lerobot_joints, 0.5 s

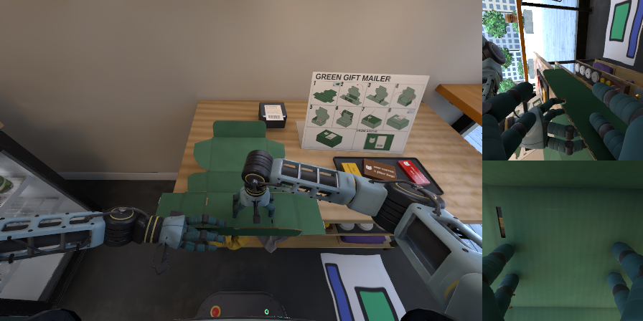R joints 57 25 -79 104 -120 93 164, 392 -37 815, 0 0 -100, -2 100 0, 99, tips 18 -57 131, 19 58 131, -19 58 132, -19 -57 131. L joints 79 75 -125 130 -14 23 59, 283 66 891, 1 -94 -35, 0 35 -94, 59, tips 19 38 131, 19 -38 131, -19 -37 131, -19 39 131. Torso joints 684. Base. Head 0 50. Camera 128 2 1380, 64 0 -77, 0 -100 0
{"right_j1.pos": 56.8, "right_j2.pos": 25.2, "right_j3.pos": -79.2, "right_j4.pos": 104.3, "right_j5.pos": -120.1, "right_j6.pos": 92.6, "right_j7.pos": 164.4, "right_grip.pos": 89, "right_thumb_x.pos": 17.8, "right_thumb_y.pos": -57.3, "right_thumb_z.pos": 130.8, "right_index_x.pos": 18.6, "right_index_y.pos": 58.1, "right_index_z.pos": 131.4, "right_middle_x.pos": -18.6, "right_middle_y.pos": 58.2, "right_middle_z.pos": 131.5, "right_ring_x.pos": -18.6, "right_ring_y.pos": -57.4, "right_ring_z.pos": 130.8, "left_j1.pos": 79.5, "left_j2.pos": 74.6, "left_j3.pos": -125.5, "left_j4.pos": 130.4, "left_j5.pos": -14.2, "left_j6.pos": 22.9, "left_j7.pos": 58.6, "left_grip.pos": 53, "left_thumb_x.pos": 18.8, "left_thumb_y.pos": 37.9, "left_thumb_z.pos": 130.8, "left_index_x.pos": 18.6, "left_index_y.pos": -37.7, "left_index_z.pos": 131.0, "left_middle_x.pos": -18.6, "left_middle_y.pos": -37.4, "left_middle_z.pos": 131.2, "left_ring_x.pos": -18.6, "left_ring_y.pos": 38.7, "left_ring_z.pos": 131.1, "t1.pos": 683.9, "forward.pos": 0.0, "left.pos": 0.0, "turn_left.pos": 0.0, "pan.pos": 0.0, "tilt.pos": 50.0}

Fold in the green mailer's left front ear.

{"right_j1.pos": 56.9, "right_j2.pos": 26.4, "right_j3.pos": -78.4, "right_j4.pos": 106.7, "right_j5.pos": -119.1, "right_j6.pos": 94.1, "right_j7.pos": 166.4, "right_grip.pos": 87, "right_thumb_x.pos": 18.6, "right_thumb_y.pos": -56.4, "right_thumb_z.pos": 132.0, "right_index_x.pos": 18.6, "right_index_y.pos": 57.0, "right_index_z.pos": 131.8, "right_middle_x.pos": -18.6, "right_middle_y.pos": 55.9, "right_middle_z.pos": 131.3, "right_ring_x.pos": -18.6, "right_ring_y.pos": -56.7, "right_ring_z.pos": 131.1, "left_j1.pos": 76.1, "left_j2.pos": 88.4, "left_j3.pos": -130.1, "left_j4.pos": 136.9, "left_j5.pos": -23.5, "left_j6.pos": 23.3, "left_j7.pos": 57.0, "left_grip.pos": 54, "left_thumb_x.pos": 18.8, "left_thumb_y.pos": 38.7, "left_thumb_z.pos": 131.2, "left_index_x.pos": 18.6, "left_index_y.pos": -37.9, "left_index_z.pos": 130.8, "left_middle_x.pos": -18.6, "left_middle_y.pos": -37.7, "left_middle_z.pos": 131.2, "left_ring_x.pos": -18.6, "left_ring_y.pos": 39.4, "left_ring_z.pos": 131.1, "t1.pos": 683.4, "forward.pos": -0.1, "left.pos": 0.0, "turn_left.pos": 0.0, "pan.pos": 0.0, "tilt.pos": 49.9}
